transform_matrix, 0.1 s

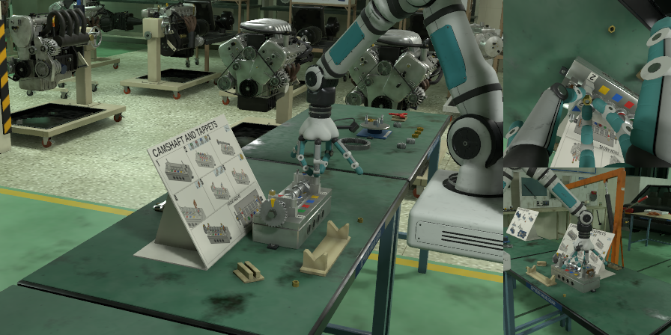R 495 -231 133, 0 0 -100, 34 94 0, 19, tips 0 -18 147, 113 -36 129, 11 14 147, -10 14 147, -112 -36 129. Base. Camera -54 1502 674, 38 -88 -29, -92 -40 3
matrix: -0.942 0.335 -0.004 0.495 0.335 0.942 0.003 -0.231 0.005 0.001 -1.000 0.133; gripper: 0.019; thumb: 0.000 -0.018 0.147; index: 0.113 -0.036 0.129; middle: 0.011 0.014 0.147; ring: -0.010 0.014 0.147; little: -0.112 -0.036 0.129
base: 0.000 0.000 0.000

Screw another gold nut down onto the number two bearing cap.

matrix: -0.995 -0.103 -0.001 0.494 -0.103 0.995 0.008 -0.230 0.000 0.008 -1.000 0.133; little: -0.113 -0.037 0.129
